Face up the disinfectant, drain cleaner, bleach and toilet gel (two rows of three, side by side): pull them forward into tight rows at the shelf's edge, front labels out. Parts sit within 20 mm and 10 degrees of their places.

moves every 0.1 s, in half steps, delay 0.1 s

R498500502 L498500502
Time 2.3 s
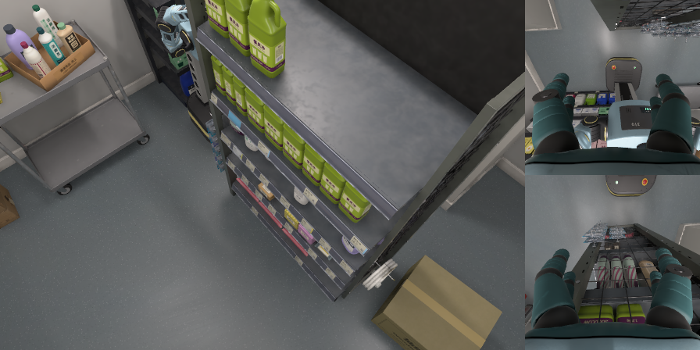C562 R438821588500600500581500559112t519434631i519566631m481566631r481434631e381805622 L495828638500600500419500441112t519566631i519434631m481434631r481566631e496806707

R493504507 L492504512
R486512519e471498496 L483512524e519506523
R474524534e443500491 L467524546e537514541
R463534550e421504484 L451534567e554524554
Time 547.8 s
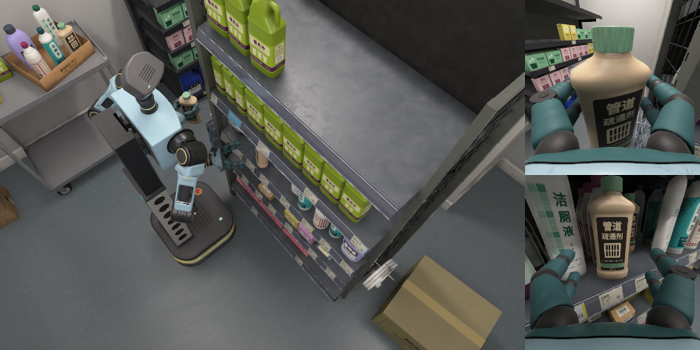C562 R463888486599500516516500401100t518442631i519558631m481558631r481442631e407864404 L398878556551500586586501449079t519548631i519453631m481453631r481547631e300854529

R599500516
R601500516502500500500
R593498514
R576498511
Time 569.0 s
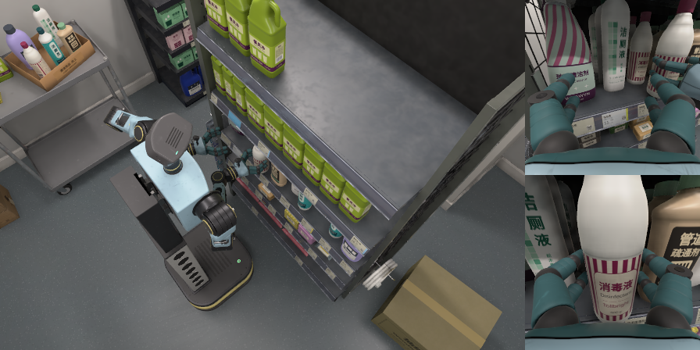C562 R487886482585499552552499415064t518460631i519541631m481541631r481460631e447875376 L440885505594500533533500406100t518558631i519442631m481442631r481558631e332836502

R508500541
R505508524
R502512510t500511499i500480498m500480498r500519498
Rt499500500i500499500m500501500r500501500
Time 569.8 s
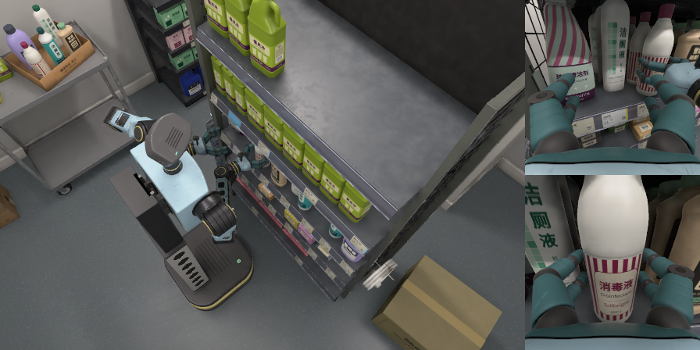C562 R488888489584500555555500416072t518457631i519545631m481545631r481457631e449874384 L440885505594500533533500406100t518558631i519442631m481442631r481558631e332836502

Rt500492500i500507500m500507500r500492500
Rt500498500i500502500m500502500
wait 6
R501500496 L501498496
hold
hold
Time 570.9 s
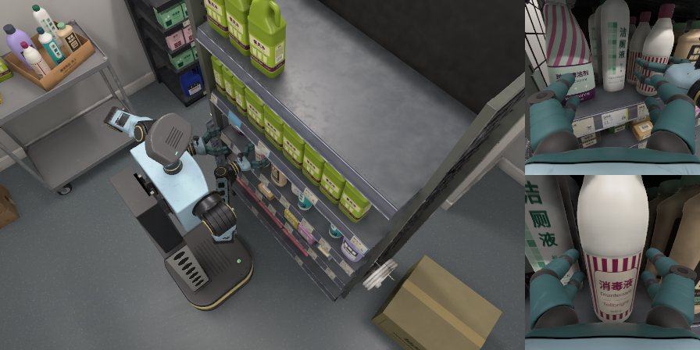C562 R488888489584500555555500416089t518448631i519553631m481552631r481448631e449874383 L440885505594500533533500406100t518558631i519442631m481442631r481558631e332836502

R501498496 L501498496
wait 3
R487498486
R474498475
R461498451
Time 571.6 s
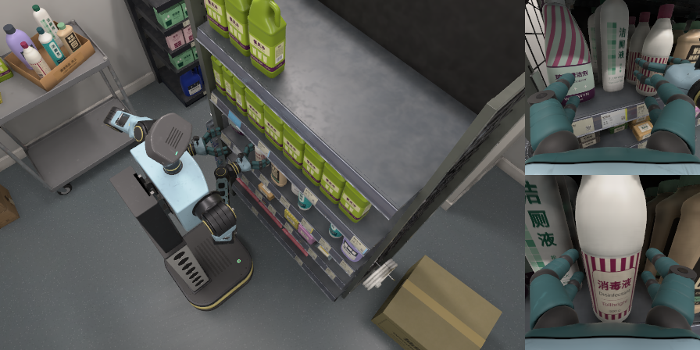C562 R488888488584500555555500416089t518448631i519553631m481552631r481448631e448874383 L440885505594500533533500406100t518558631i519442631m481442631r481558631e332836502

R460500427500498500500
R479500400e503504403
R506500380t500501500i500499500m500499500r500501500e517500386
R535500372502502498500e533494381
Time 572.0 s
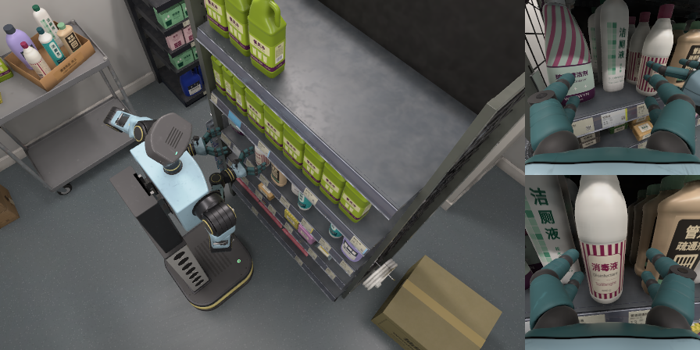C562 R483888479583501556556500417089t518448631i519553631m481552631r481448631e446875373 L440885505594500533533500406100t518558631i519442631m481442631r481558631e332836502

R555500372502504498500e539484382
R570498375t500505501i500494501m500494501r500507501e544476387
R579498378502506500500t500501500i500499500m500499500r500501500e549468392
R584498381t500505501i500494501m500494501r500506501
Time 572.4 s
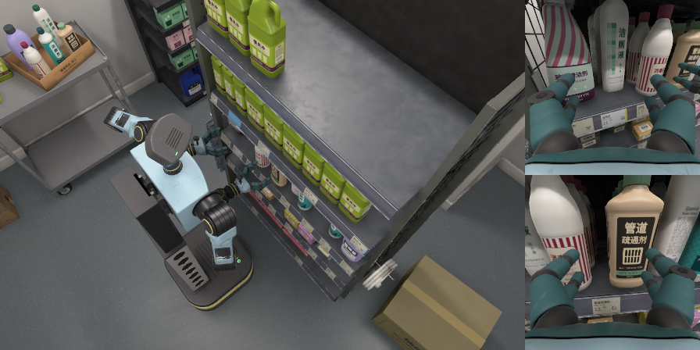C562 R489888459583500555555500417086t518449631i519551631m481551631r481449631e452873353 L440885505594500533533500406100t518558631i519442631m481442631r481558631e332836502

R588498382t500501500i500499500m500499500r500500499
R588496382500506498500t500504500i500495500m500495500r500506500
R590498381500506498500t500500499i500499499m500500499r500500499
R588498382t500504500i500495500m500494500r500506500
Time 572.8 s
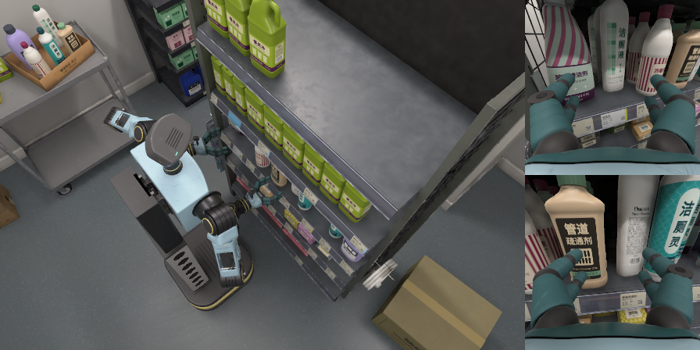C562 R503888440584501554554500416078t518453631i519547632m481547632r481453631e460866337 L440885505594500533533500406100t518558631i519442631m481442631r481558631e332836502

R588498384502506498500t500501500i500501500m500500499r500501500
R590498383t500500501i500501500r500499500e564418434
R591496385500506500500t500499500m500502500e566412442
R591496385500506500500t500499500e565408450
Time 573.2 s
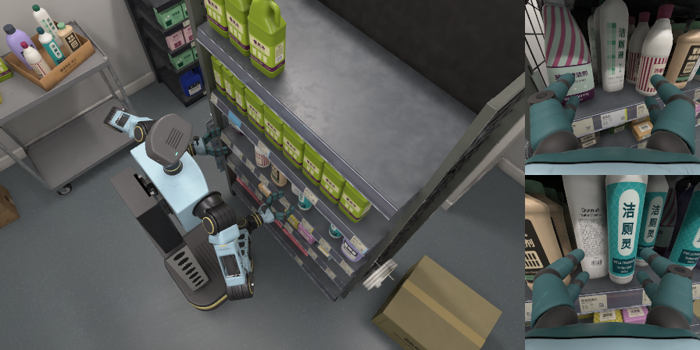C562 R516888421585500552552500415075t518455631i519546632m481545631r481456631e470854324 L440885504594500533533500406100t518558631i519442631m481442631r481558631e332836502

R591496385m500501500e563406460
R589498386e561406471
R587498388500506498500e559408480
R581498398
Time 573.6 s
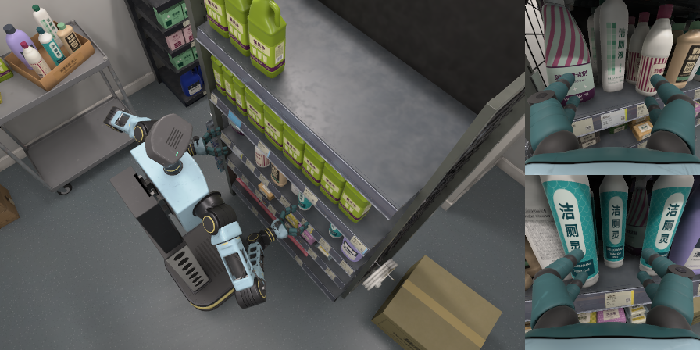C562 R531888403586500551551500414076t518454631i519547631m481546631r481454631e480839316 L440885504594500533533500406100t518558631i519442631m481442631r481558631e332836502

R573496409
R558496427
R546496444502504500500
R527498464
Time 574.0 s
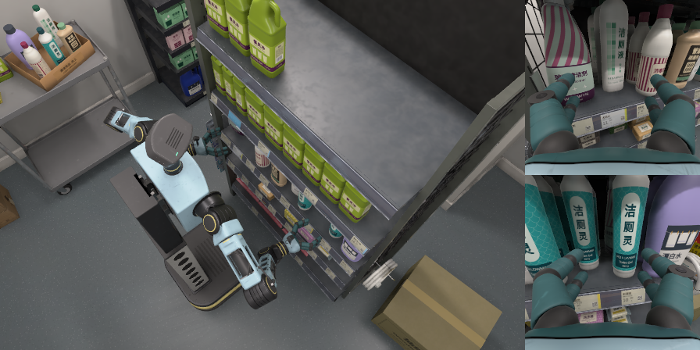C562 R542888388586500550550500414076t518454631i519547631m481546631r481454631e488826315 L440885504594500533533500406100t518558631i519442631m481442631r481558631e332836502

R516498480
hold
hold
hold
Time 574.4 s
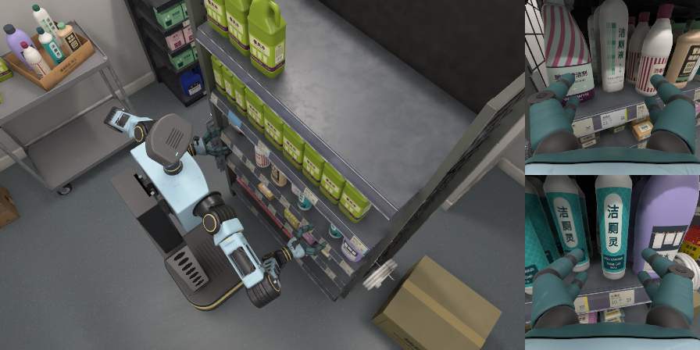C562 R546888383587500549549500413076t518454631i519547631m481546631r481454631e490824315 L440885504594500533533500406100t518558631i519442631m481442631r481558631e332836502

hold
hold
R498500500
hold
R496500501
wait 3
R519500512500502500500
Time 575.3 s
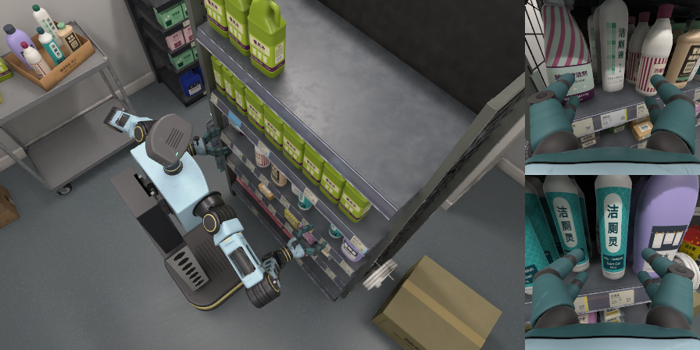C562 R546888383587500549549500413076t518454631i519547631m481546631r481454631e490824315 L440885504594500533533500406100t518558631i519442631m481442631r481558631e332836502

R542500526498506500500
R570498543500510500500
R586498552500510500500
R587498554500510500500
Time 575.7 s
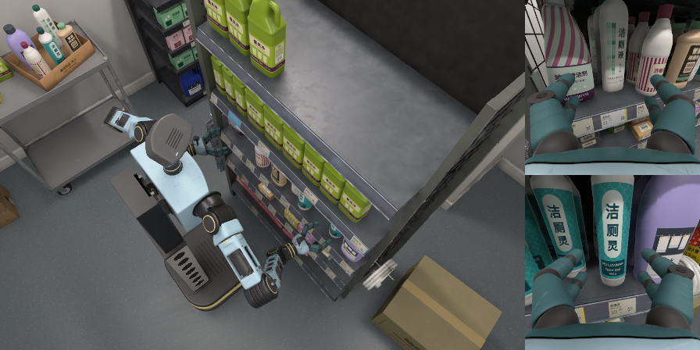C562 R553888388589499546546500411076t518454631i519547631m481546631r481454631e489828316 L440885504594500533533500406100t518558631i519442631m481442631r481558631e332836502

R580498549500508500500
R565498540498506502500
R549500531498504502500
R530500518
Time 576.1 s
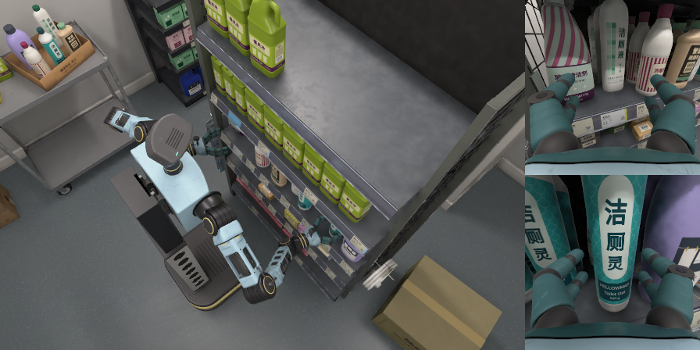C562 R566888395591499542542500409076t518454631i519547631m481546631r481454631e487839320 L440885504594500533533500406100t518558631i519442631m481442631r481558631e332836502

hold
hold
Rt500505500i500495500m500494500r500506500
Rt500511500i500489500m500488500r500512500
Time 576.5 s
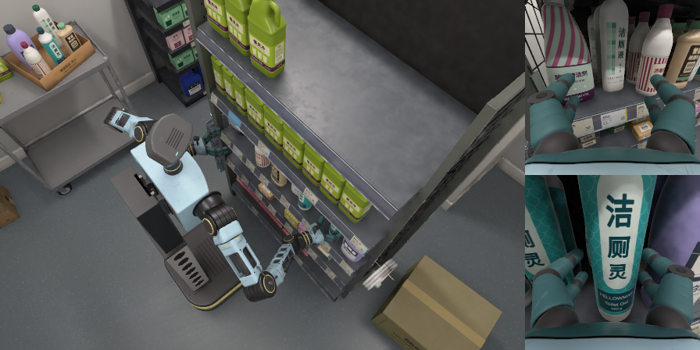C562 R569888397591500541541500409076t518454631i519547631m481546631r481454631e487842322 L440885504594500533533500406100t518558631i519442631m481442631r481558631e332836502

Rt500511500i500489500m500488500r500512500
R498498500t500511500i500501500m500501500r500511500
Rt500503499i500492499m500491499r500507499
Rt500511498i500476496m500475496r500520496
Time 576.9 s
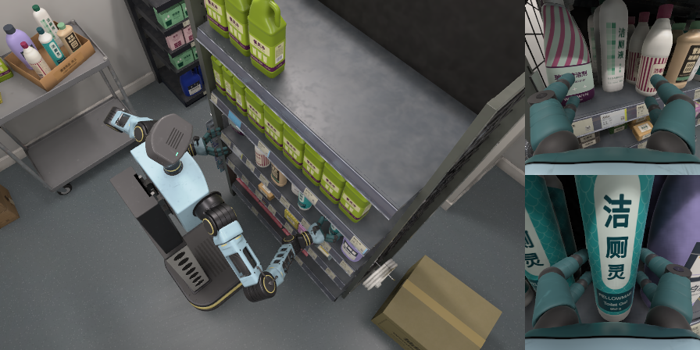C562 R569888397591500541541500409062t518465632i519543631m481542631r481464631e487842322 L440885504594500533533500406100t518558631i519442631m481442631r481558631e332836502

Rt500519495i500460489m500459489r500532490
Rt500521495i500461490r500533490
Ri500463490
R498494500
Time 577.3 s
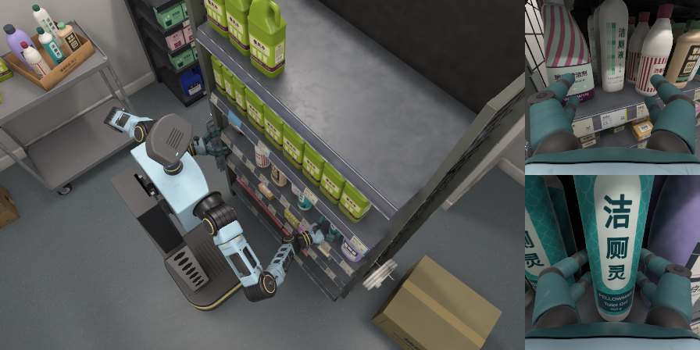C562 R569888397591500541541500409058t518465631i519539631m481539631r481466631e487842322 L440885504594500533533500406100t518558631i519442631m481442631r481558631e332836502

R498490500
R498488500
hold
hold
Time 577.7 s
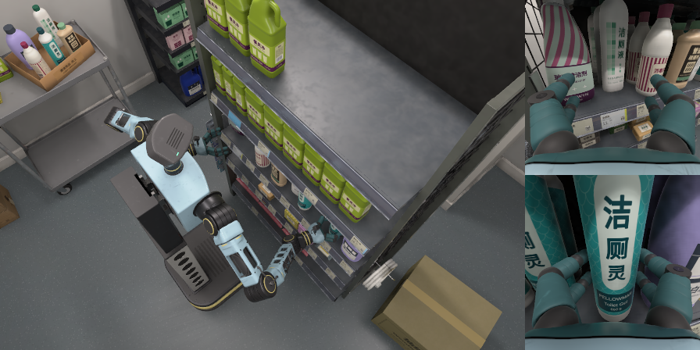C562 R569887397591501541541500409058t518465631i519539631m481539631r481465631e487841321 L440885504594500533533500406100t518558631i519442631m481442631r481558631e332836502

hold
hold
hold
R487496505502498500500
R472496512502494500500
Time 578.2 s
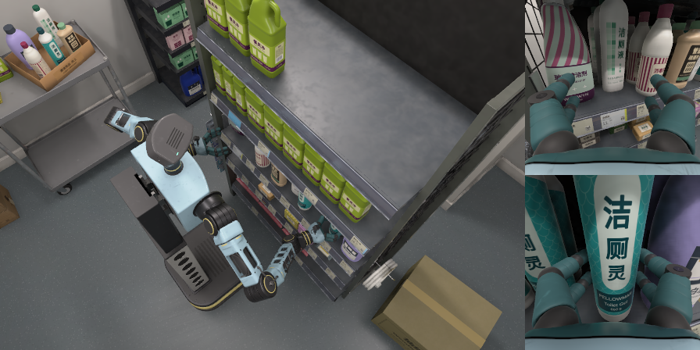C562 R569887397591500541541500409058t518465631i519539631m481539631r481465631e487841321 L440885504594500533533500406100t518558631i519442631m481442631r481558631e332836502

R453496522500488500500
R441496533500482498500
R433492542500478498500
R430494549500476498500
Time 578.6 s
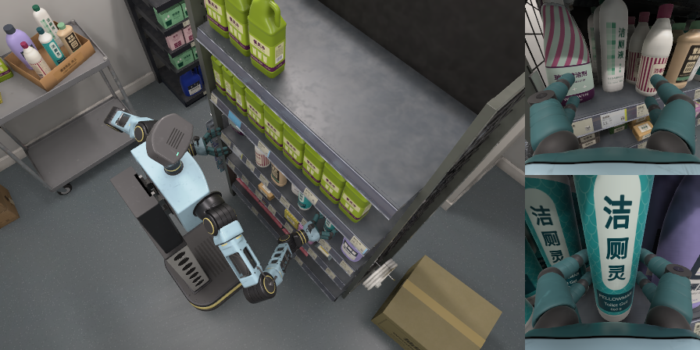C562 R562887401588500547547500412058t518465631i519539631m481539631r481465631e487840320 L440885504594500533533500406100t518558631i519442631m481442631r481558631e332836502

R437494550500478500500e502498500
R449494547500482500500e503502504
R461496541500486500500
R472496532500488500500
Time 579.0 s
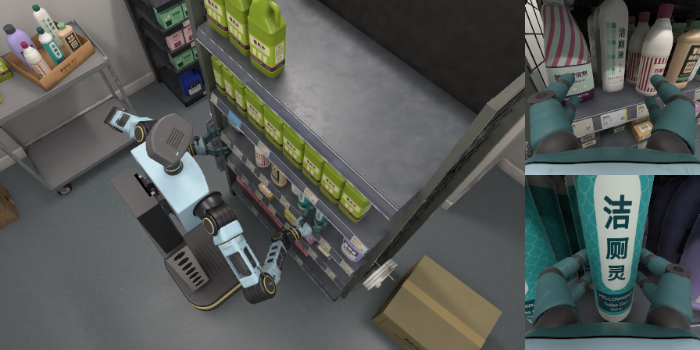C562 R552886409582500557557500418058t518465631i519539631m481539631r481465631e486840320 L440885504594500533533500406100t518558631i519442631m481442631r481558631e332836502

R480502521
R488508511t500515497i500472495m500471494r500526494
Rt500505499i500490499m500490499r500509499
Rt500499500i500501500m500501500r500499500
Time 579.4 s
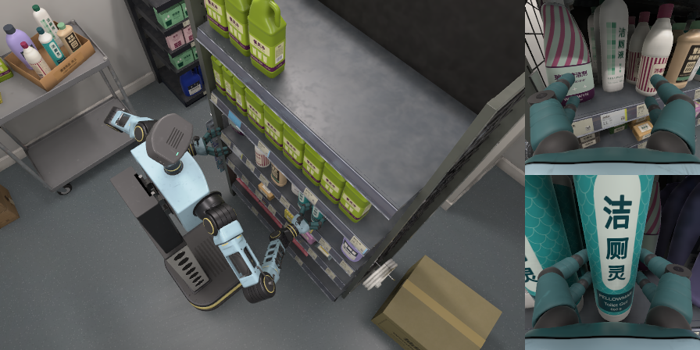C562 R550887412580500560560500420058t518465631i519539631m481539631r481465631e486841321 L440885504594500533533500406100t518558631i519442631m481442631r481558631e332836502

Rt500497500i500503500m500503500r500497500
Rt500495500i500505500m500505500r500495500
Rt500490500i500508500m500508500r500490500
Rt500492500r500492500
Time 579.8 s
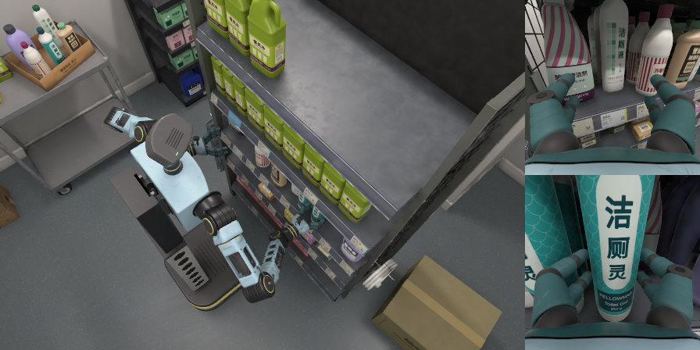C562 R550888412580500560560500420066t518461631i519543631m481543631r481461631e486842321 L440885504594500533533500406100t518558631i519442631m481442631r481558631e332836502

Rt500496500i500501500m500501500
Rr500498500
R500500500
hold
Ri500499500
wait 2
R487500488
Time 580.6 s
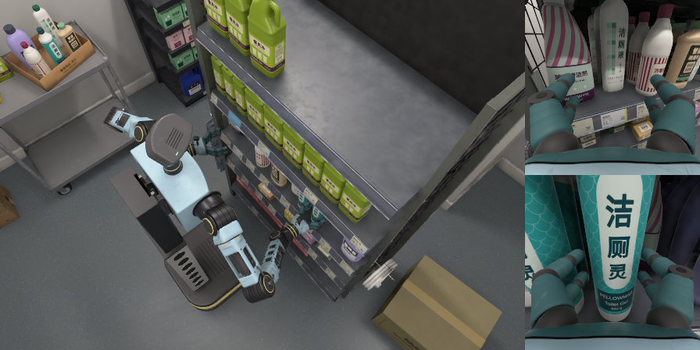C562 R550888412580500560560500420075t518455631i519546631m481546631r481455631e486842321 L440885504594500533533500406100t518558631i519442631m481442631r481558631e332836502

R474500475
R454498454502498500500
R436498440t500497501i500503500m500503500r500497500
R418492427502496498500
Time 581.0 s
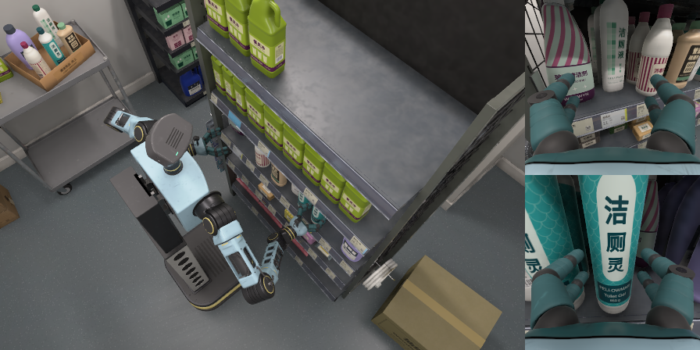C562 R546888409580501560560500420075t518455631i519546631m481546631r481455631e486839319 L440885504594500533533500406100t518558631i519442631m481442631r481558631e332836502

R404486420t500495500i500505500m500505500r500495500
R395480418t500489500i500511500m500511500r500489500
R394476420500498500500
R401480428502498500500
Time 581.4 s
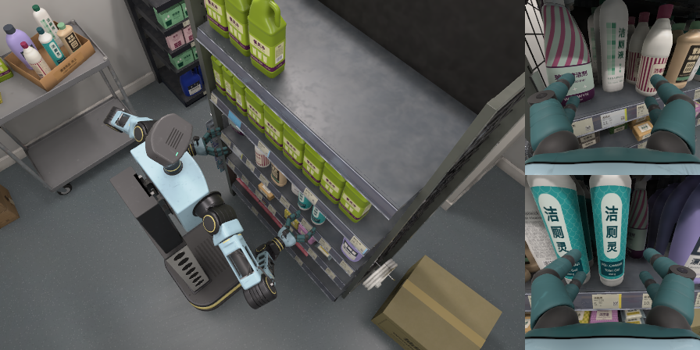C562 R532886397579500562562500421086t518449631i519551631m481551631r481450631e488827315 L440885504594500533533500406100t518558631i519442631m481442631r481558631e332836502

R411488437
R428494449502498498500e507488503
R445496460e502496502
R464498475e502498502
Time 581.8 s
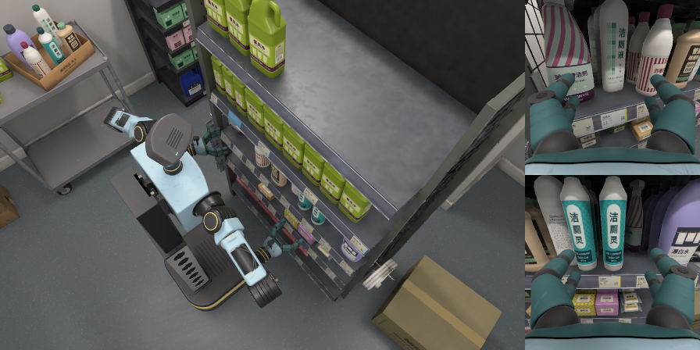C562 R517884386578501563563500422100t518442631i519558631m481558631r481443631e492819315 L440885504594500533533500406100t518558631i519442631m481442631r481558631e332836502

hold
hold
hold
hold
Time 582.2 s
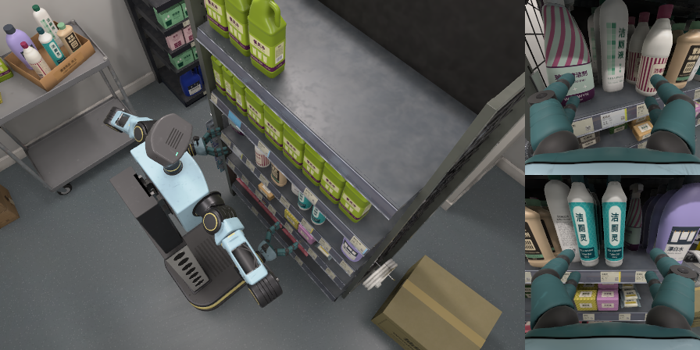C562 R513884383577500563563500423100t518442631i519558631m481558631r481443631e492819315 L440885504594500533533500406100t518558631i519442631m481442631r481558631e332836502

hold
hold
hold
hold
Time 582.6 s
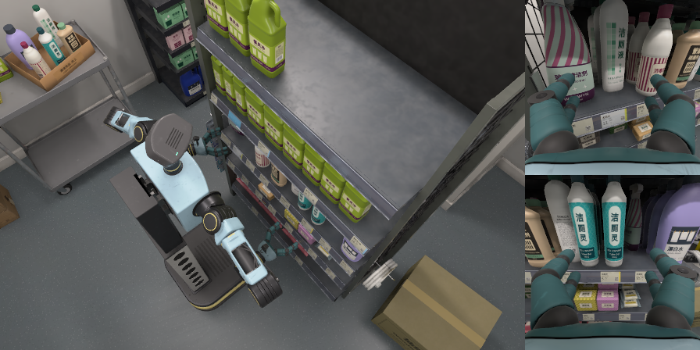C562 R513884383578500563563500422100t518442631i519558631m481558631r481443631e492819315 L440885504594500533533500406100t518558631i519442631m481442631r481558631e332836502

hold
hold
hold
hold
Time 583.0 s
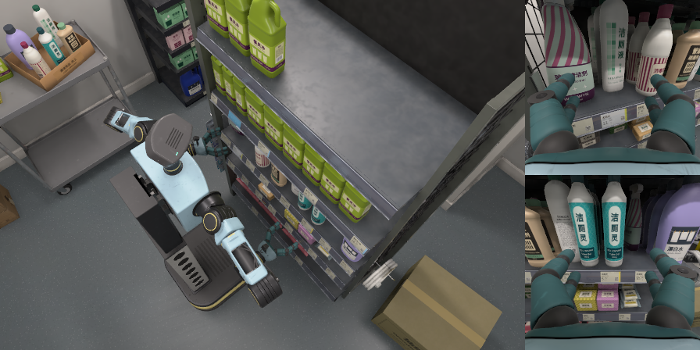C562 R513884383578500563563500422100t518442631i519558631m481558631r481443631e492819315 L440885504594500533533500406100t518558631i519442631m481442631r481558631e332836502

done
